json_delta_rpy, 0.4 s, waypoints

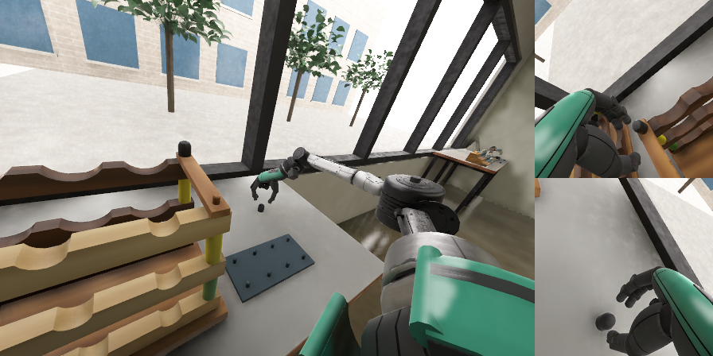R 531 -575 819, 0 0 -100, 89 45 0, 40, tips 15 19 124, 24 74 126, 6 74 125, -10 40 66, -21 39 59. L 574 78 1141, 0 0 -100, -95 32 0, 40, tips 15 -19 124, 23 -74 125, 6 -74 125, -10 -40 66, -22 -39 59. Base. Head -50 17. Camera 176 -72 1215, 52 -73 -45, -74 -64 19

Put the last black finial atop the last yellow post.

{"right": {"position": {"x": -0.8, "y": 0.4, "z": -13.9}, "rotation": {"roll": -0.1, "pitch": 0.0, "yaw": 0.0}, "grip": 0.32, "thumb": {"thumb_x": 0.5, "thumb_y": 7.8, "thumb_z": -1.0}, "index": {"index_x": -0.5, "index_y": -4.3, "index_z": -0.5}, "middle": {"middle_x": 0.0, "middle_y": -3.8, "middle_z": -0.5}, "ring": {"ring_x": 0.0, "ring_y": 0.0, "ring_z": -1.0}, "little": {"little_x": 0.1, "little_y": 0.0, "little_z": -1.0}}, "left": {"position": {"x": 0.1, "y": 0.0, "z": -0.4}, "grip": 0.42, "thumb": {"thumb_x": 0.1, "thumb_y": -0.1, "thumb_z": 0.0}, "index": {"index_x": 0.5, "index_y": 0.3, "index_z": 0.0}, "middle": {"middle_x": -0.5, "middle_y": 0.5, "middle_z": 0.0}, "ring": {"ring_x": 0.0, "ring_y": -0.1, "ring_z": -0.6}, "little": {"little_x": 0.2, "little_y": 0.0, "little_z": 0.0}}, "base": {"forward": 0.1, "left": 0.0, "turn_left": 0.0}}
